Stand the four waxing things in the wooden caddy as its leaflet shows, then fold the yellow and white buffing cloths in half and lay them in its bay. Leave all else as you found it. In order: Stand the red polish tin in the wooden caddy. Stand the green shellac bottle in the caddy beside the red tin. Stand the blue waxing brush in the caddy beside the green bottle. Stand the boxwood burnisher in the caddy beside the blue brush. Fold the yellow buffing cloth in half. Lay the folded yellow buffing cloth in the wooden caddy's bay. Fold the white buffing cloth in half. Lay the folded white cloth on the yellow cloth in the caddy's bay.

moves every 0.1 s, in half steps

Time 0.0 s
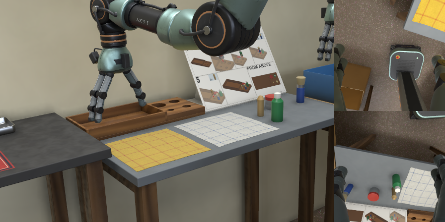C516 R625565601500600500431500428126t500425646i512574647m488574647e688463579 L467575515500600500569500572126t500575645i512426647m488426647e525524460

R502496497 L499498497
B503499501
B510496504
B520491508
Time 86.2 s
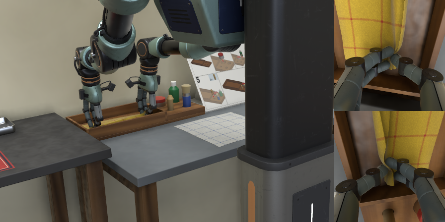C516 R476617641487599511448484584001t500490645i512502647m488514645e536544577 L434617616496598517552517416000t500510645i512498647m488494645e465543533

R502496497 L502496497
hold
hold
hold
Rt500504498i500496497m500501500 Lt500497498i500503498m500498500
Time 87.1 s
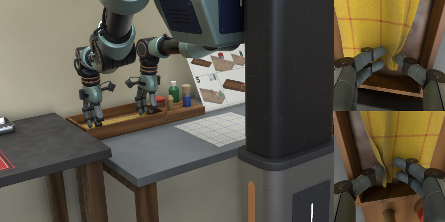C516 R476617641488599510448485584018t500482645i512515647m488518646e536543577 L435617616497599516552515416017t500518645i512485647m488483646e465542533

hold
Ri500502500 Li500498500
L502496497
R501480498498500499500 L501480498498500499500
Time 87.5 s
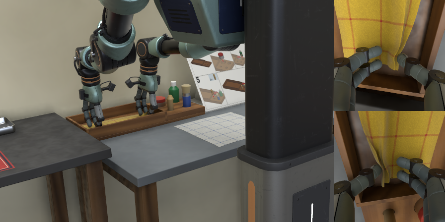C516 R476617641488599510448485584022t500480646i512519647m488519647e536543577 L435617616497599516552515416022t500520645i512481647m488481646e465542533

R501460498497500498500 L501462498497500498500
R503442492493500495500 L505442493492500497500
R507432486489500495500 L509432487489500495500
R511434481489500495500 L511434481488500492500
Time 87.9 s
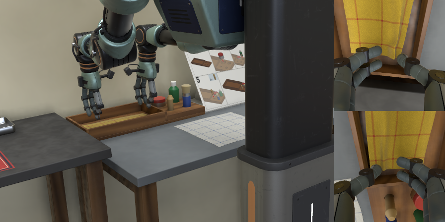C516 R477605639491599504448492585022t500480646i512519647m488519647e535542577 L436605614500599510553509416022t500520645i512481647m488481646e465542534

R516446477490500493500 L514446476488500492500
R512468482 L511466481
R507484490497500498500 L507484490
L503498495498500499500
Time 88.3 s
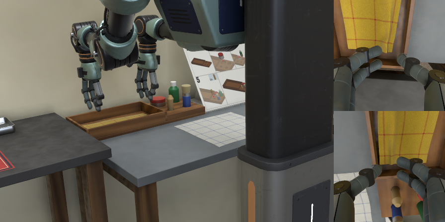C516 R478599636493600500447496585022t500480646i512519647m488519647e535543576 L437599611502600506553504415022t500520645i512481647m488481646e466542534

hold
hold
hold
R505486493499500497500t500494500i500507500m500507500
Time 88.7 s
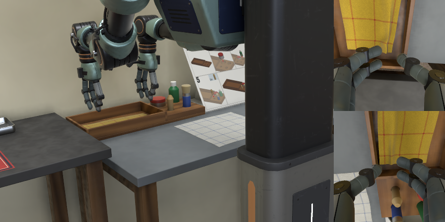C516 R478599637494600500447497585022t500480646i512519647m488519647e535543576 L437600612503600506553503415022t500520645i512481647m488481646e466542534

R506476487t500485500i500515500m500515500
R503480488501500498500
hold
hold
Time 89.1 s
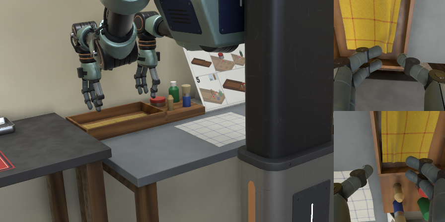C516 R479596635495600500447497585051t500465646i512533647m488533647e535544575 L437600611503600506553503415022t500520645i512481647m488481646e466542534

hold
hold
L501496498 B497495500
B491486499
B485475499
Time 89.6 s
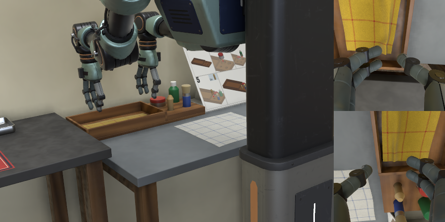C516 R481597635496600500447497585052t500465646i512534647m488534647e537543575 L439600612503600506553503415022t500520645i512481647m488481646e469542534

B479466498
B474458498
B469451498
B467446498
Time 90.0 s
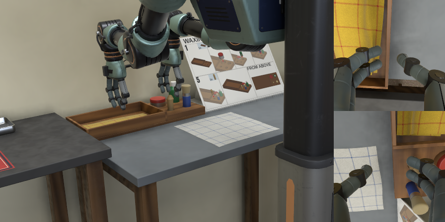C516 R502596636495600500448497585052t500465646i512534647m488534647e557544574 L460599612503600506552503415022t500520645i512481647m488481646e489542534

R501498498 B464442497
B464443497
B465444497
B466445497
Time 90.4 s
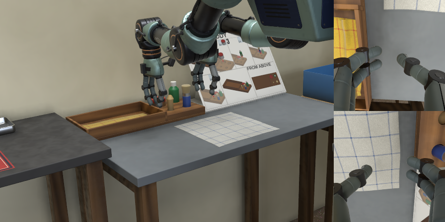C516 R532596636495600500449497586052t500465646i512534647m488534647e587544574 L490599613503600506552503414022t500520645i512481647m488481646e517542535

B469451497
B472456498
B478464498
B483472499
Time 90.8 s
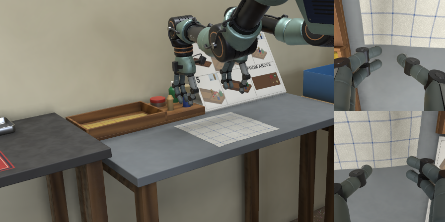C516 R556596636495600500449497586052t500465646i512534647m488534647e609543574 L513599613502600506551504414022t500520645i512481647m488481646e540541535

B489483499
hold
hold
hold
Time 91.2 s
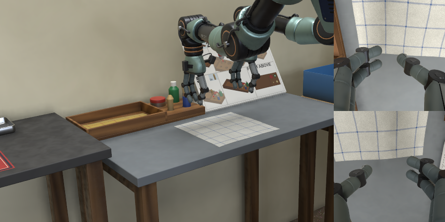C516 R561596636495600500449497586052t500465646i512534647m488534647e614543574 L519599613503600506551504414022t500520645i512481647m488481646e545541535

hold
hold
hold
hold
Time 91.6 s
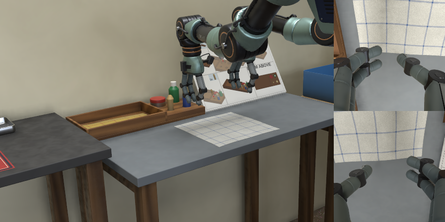C516 R560596636495600501449497586052t500465646i512534647m488534647e614544574 L518599613503600506551503414022t500520645i512481647m488481646e545542535

hold
hold
hold
hold
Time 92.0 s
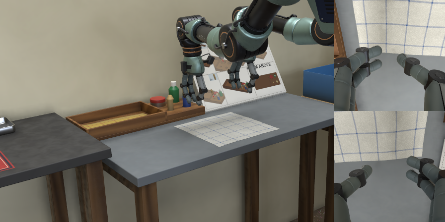C516 R560597636495600501449497586052t500465646i512534647m488534647e614543574 L518600613503600506551503414022t500520645i512481647m488481646e545542535

R505506493501500498500 L505502489499500502500t500509500i500491500m500491500
R506518487501500496500 L508510481496500502500t500515500i500485500m500485500
R507532478499498494500 L512522472495500504500
R509542477499498494500 L513528467495500504500
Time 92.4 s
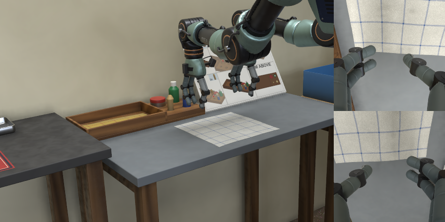C516 R561600634497600500449498586052t500465646i512534647m488534647e614545573 L519602610501600504551503414045t500532646i512469647m488470646e547544533

R508540481 L512530472495500504500m500496500
R506530487501500498500 L507522483496498502500
R505516493 L506512492
hold
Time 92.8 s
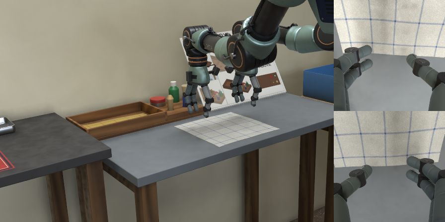C516 R562607631499600500448499586052t500465646i512534647m488534647e615547570 L521607606500600501552501414052t500535645i512466647m488466646e549547531

hold
L499498497
hold
hold
R502514497 L502514497
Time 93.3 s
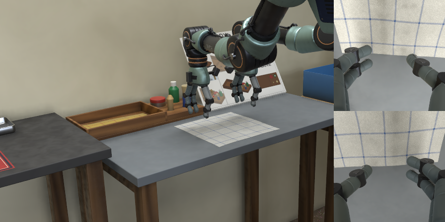C516 R562607631499600501449499586052t500465646i512534647m488534647e615547571 L521608606500600501552501414052t500535645i512466647m488466646e549547531

R505530496 L503532495
R505544496500498500500 L505546493
R504548498 L503550495
R502544497 L503546495500498500500
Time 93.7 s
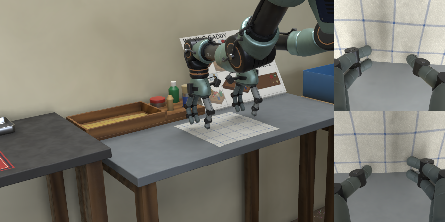C516 R563617631500600500448500585052t500465646i512534647m488534647e616546572 L521618606500600500552500414052t500535645i512466647m488466646e548547531

R502536497 L502536497
R502524497 L502524497
R502516497 L501516498
R501508498
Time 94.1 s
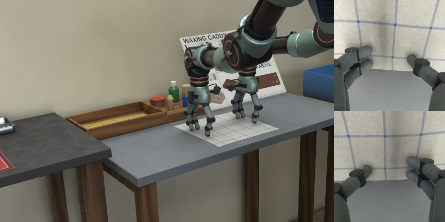C516 R563622631499600501448499585052t500465646i512534647m488534647e616545573 L521622606500600501552501415052t500536645i512467646m488467646e547546532

hold
R501500498
hold
Rt500504500i500496500m500496500
R501502498t500505500i500495500m500495500 Lm500498501
Ri500495500 Li500498500
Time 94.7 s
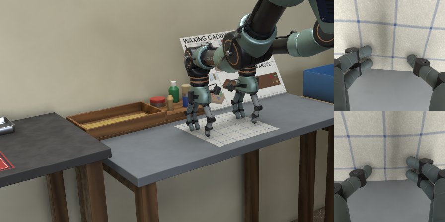C516 R563622631499600501448499585050t500465646i512532647m488532647e615545574 L521622606500600501552501415052t500536645i512467646m488467646e547546532

Rt500502500i500495500m500495500
Rt500500499i500495500m500495500
Ri500495500m500495500
Rt500501500i500495500m500495500 Lt500499501m500497501
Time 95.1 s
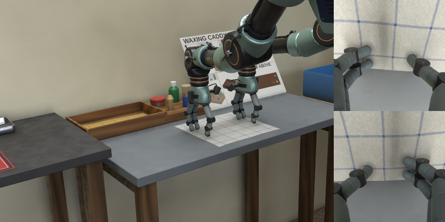C516 R562622631499600501448499585045t500466645i512527647m488528647e615544574 L521622606500600501552501415052t500536645i512466646m488467646e547546532

Rt500500501i500494500m500495500 Lt500495500i500505500m500503500
Ri500494500m500495500
Ri500494500m500495500 L502504497
Rt500499500i500494500m500495500
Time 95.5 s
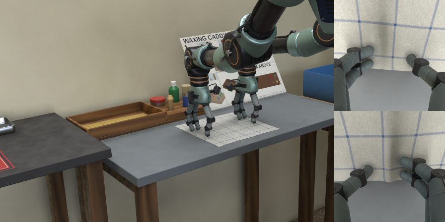C516 R563622631499600501448499585040t500466646i512523647m488523647e615545574 L521622606500600501552501415049t500535646i512469646m488468647e547546532

Ri500494500m500495500
Ri500493500m500495500
Ri500493499m500495500
Ri500497499m500494500
Rm500494500
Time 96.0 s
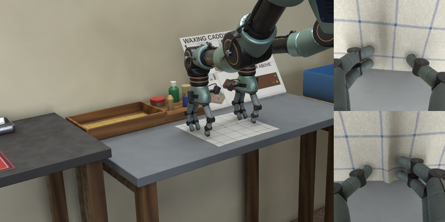C516 R562622632499600501448498585037t500465646i512521648m488517647e615545574 L521622606500600501552501415049t500535646i512470646m488468647e547546532

R505504493m500494500
Rm500494500
Rt500502499i500498499m500498499
Rt500505499i500496499m500495498
Rt500509498i500494498m500493497 Lt500493500i500507500m500508500
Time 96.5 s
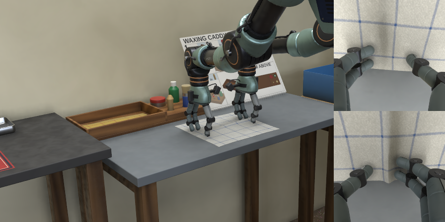C516 R562622632499600501448498585032t500467645i512518646m488515647e615545574 L521622606500600501552501415049t500535646i512470646m488468647e547546532

Rt500502500i500498500m500498499 Lt500489500m500509500
Rt500504501i500497501
Rt500503501i500498501
Ri500496501m500501501
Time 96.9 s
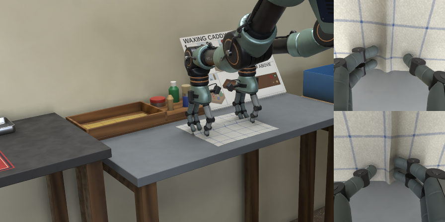C516 R563622631499600501448499585025t500472645i512515647m488513646e615545574 L521622605500600500552500415037t500530646i512476646m488474647e547546532

Rt500504500i500494499
Rt500505500i500494499 L501504498502500501500
Rt500505500i500493499
Rt500505500
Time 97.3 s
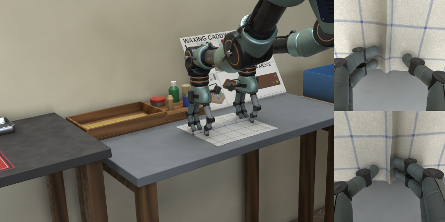C516 R563622631499600501448499585020t500476646i512510647m488514647e615545574 L521622605500600500552500415035t500528646i512477646m488476647e547546532

Rt500505500i500495500
Rt500506500i500495500
Rt500501499i500495500
Rt500501499i500495500
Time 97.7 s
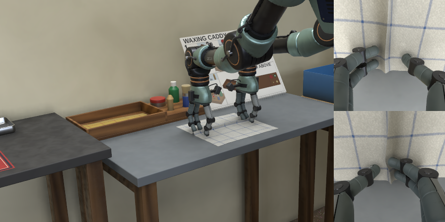C516 R563622631499600500448499585016t500477646i512505647m488515647e615544574 L522622605500600500552500415034t500528646i512477646m488476647e547546532

Rt500502499i500497500m500498499 Lt500491499i500507500m500508500
Rt500506499i500498499m500496499 Lt500490499
Rt500510497i500496497m500495498
Rt500510497m500494498
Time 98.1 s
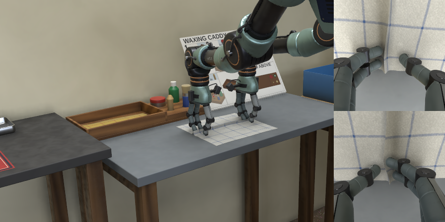C516 R563622631499600500448499585011t500479645i512502646m488511646e615544574 L521622605500600501552501415024t500522646i512483646m488481647e547546532

Ri500497498
hold
hold
Rt500503500i500498500 L499504497
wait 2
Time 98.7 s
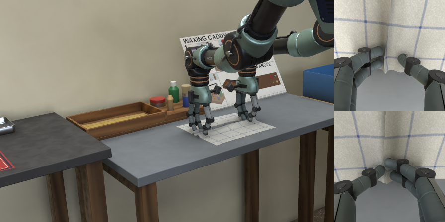C516 R563623631499600501448499585002t500485644i512501645m488508645e615545574 L521622606500600501552501415022t500521646i512483646m488482647e547546532

Rt500504499i500497499m500498500
Ri500496499
Rm500498500
Rt500504499 Lt500499499i500503500m500504499
Li500504500m500506499
Ri500496498m500499500 Lm500506500
Rt500504499m500499500 Lt500499500i500505500m500505500
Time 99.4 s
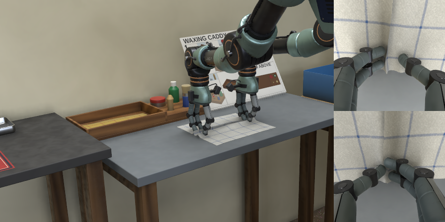C516 R563623631499600500448499585000t500486644i512500646m488505645e615545574 L521622606500600501552501415019t500522645i512487646m488486647e547546532

Lt500499500i500505500m500505500
Lm500506500
Rm500499500 Li500505500
Rt500505499i500495499 Li500505500m500502499
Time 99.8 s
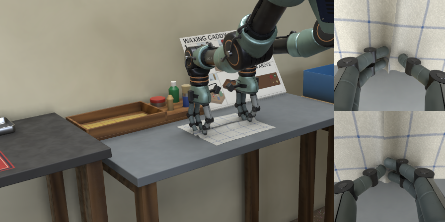C516 R563623631499600500448499585000t500486644i512500646m488504645e615545574 L521622606499600502552502415015t500522646i512492647m488488648e547546532

Li500505500
Ri500495498 Lt500501500i500505500
Rt500506498i500494498m500499500 Li500505500
Lt500499500i500501500
Lt500495499i500504498m500503499
Rm500499500 Lt500491498i500506497m500505498
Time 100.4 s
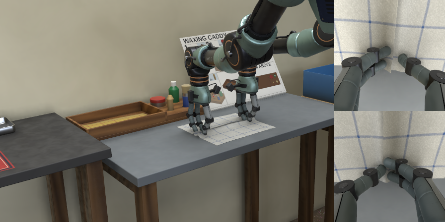C516 R563622631499600500448499585000t500487645i512500646m488503645e615545574 L521622606499600502552502415012t500521645i512495647m488489646e547546531

Li500507497m500506498
Lt500494498
Li500506498m500503499
Lt500497499m500502500
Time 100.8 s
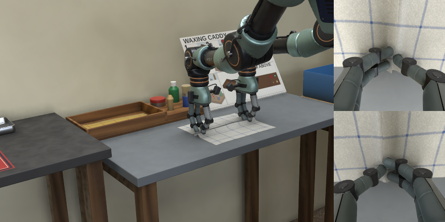C516 R563622631499600501448499585000t500487645i512499646m488503645e615545574 L521623606499600501552501415000t500514643i512499646m488495645e547546531

Lm500502500
hold
R502492497 L503492495t500497499i500505498
R502480497 L503480495
R501470498m500499499 L502468497m500502500
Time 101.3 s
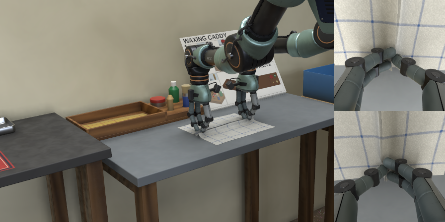C516 R563621631499600500448499585000t500488644i512499647m488503645e616546573 L521621606500600501552501415000t500512643i512502645m488496645e548547531

R502464497 L502462497t500498500
R502464497 L502466497i500503500
R502468497m500499500 L502468497
R501480498 L501480498t500498499m500501499
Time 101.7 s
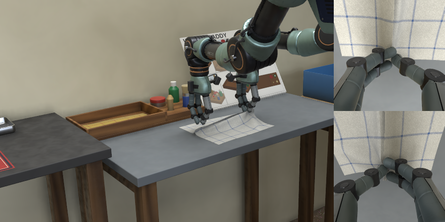C516 R563614631499600501448499585000t500489644i512499647m488502644e616547571 L521614605500600501552501415000t500511643i512502645m488497645e549548530

Lt500502502i500498501m500499502
Lt500500502m500501502
Rt500504498 Lt500499502i500494501m500498502
Lt500497501
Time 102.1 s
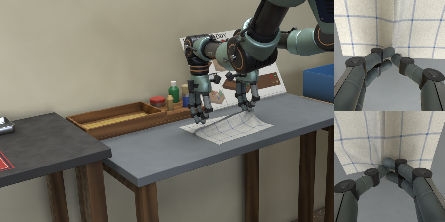C516 R563614631499600500448499585000t500489644i512499647m488502644e616547571 L521614606500600501552501415000t500511645i512499646m488497647e549548530

Lt500505500i500484500m500487500
Lt500515500i500481500m500481500
Rt500504499 Lt500520500i500477500m500477500
Li500481500m500482500
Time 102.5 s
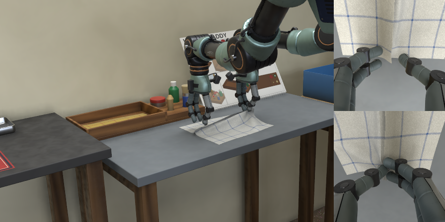C516 R563614631499600500448499585000t500489644i512499647m488502644e616547571 L521614606500600501552501415030t500526646i512479646m488478647e549548530

hold
Li500494500
hold
hold
Rt500504498
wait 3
L505496496
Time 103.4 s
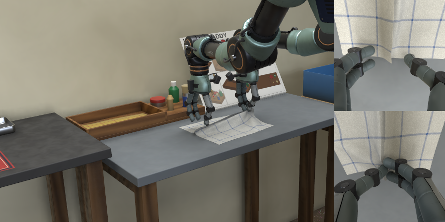C516 R563614631499600501448499585000t500489644i512499647m488502645e616547571 L521614606500600501552501415044t500531646i512471646m488470647e549548530

L512496496
L515498496
hold
L504498498
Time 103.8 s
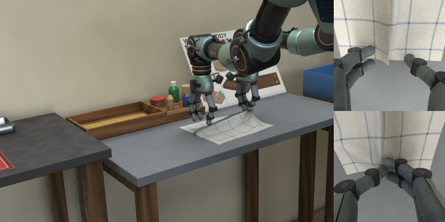C516 R563614631499600501448499585000t500489644i512499647m488502645e616547571 L523614605499600501552501415044t500531646i512471646m488470647e551549530

hold
hold
L502514497
L502530497
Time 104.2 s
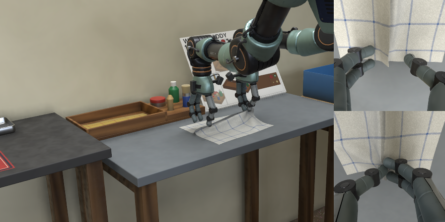C516 R563614631499600501448499585000t500489644i512499647m488502645e616547571 L523616605500600501552501415044t500531646i512471646m488470647e551549530

L501538498
L500532500
L499524497
L501516496
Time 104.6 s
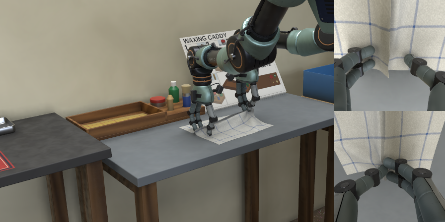C516 R563614631499600501448499585000t500489644i512499647m488502645e616547571 L523622605500600501552501415044t500531646i512471646m488470647e549547531

hold
L502504497
hold
hold
R501498498 Lt500493500i500507500m500507500
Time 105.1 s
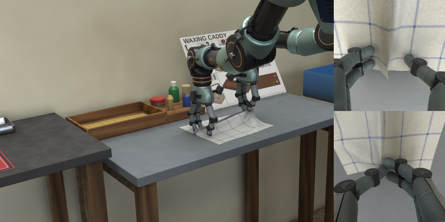C516 R563613631499600501448499585000t500489644i512499647m488502645e616547571 L523622605500600501552501415044t500531645i512471646m488470646e548547531

hold
hold
hold
hold
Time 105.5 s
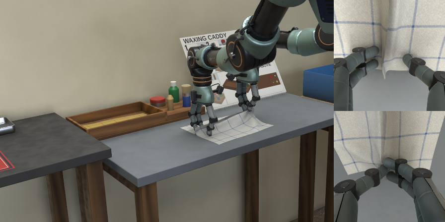C516 R563613631499600501448499585000t500489644i512499647m488502645e616547571 L523622605500600500552500415036t500529646i512477646m488476646e548547531

hold
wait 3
Lt500488499i500507500m500508500
hold
hold
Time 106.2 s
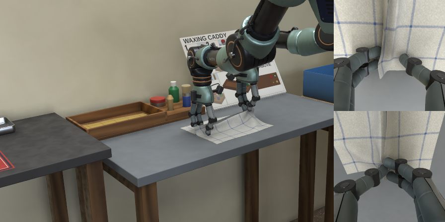C516 R563613631499600501448499585000t500489644i512499647m488502645e616547571 L523622606500600501552501415024t500522646i512482646m488479647e548547531

Lt500494500
Li500501500
hold
hold
